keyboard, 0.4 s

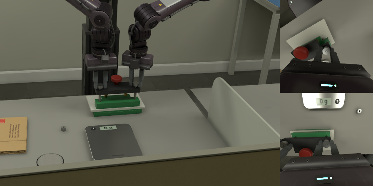R -98 790 1583, 0 100 0, -95 0 -31, 25. L 38 790 1619, 0 100 0, 96 0 -29, 25. Base. Camera 917, 3 46 89, 100 -7 0

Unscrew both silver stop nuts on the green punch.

R> q46 x24 L> q46 x24
